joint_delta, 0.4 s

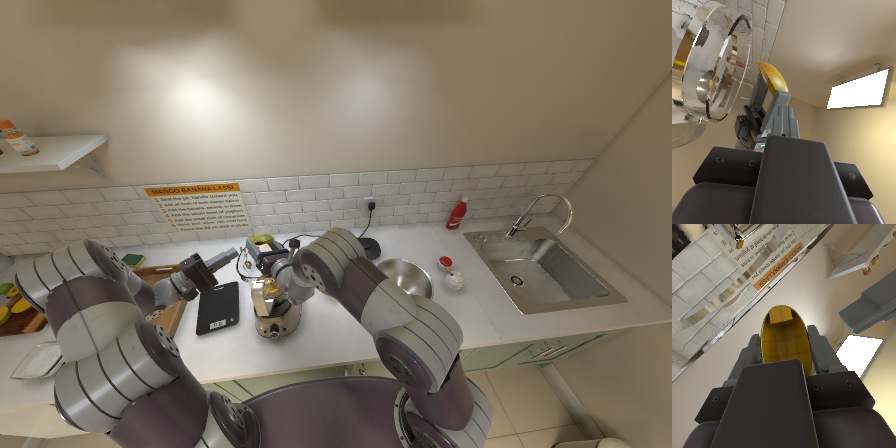R joints -41 34 32 93 6 -69 -154, 530 186 1336, 82 57 0, -50 72 48, 65. L joints 41 35 25 100 -92 -94 122, 477 254 1358, 61 -79 5, 15 18 97, 0. Torso joints 992. Base. Head -6 43. Camera 25 -5 1873, 73 -7 -68, -10 -99 0

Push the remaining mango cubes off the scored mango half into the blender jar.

R517473503518472508665494 L499497503505506502496501 B500500500 E500500
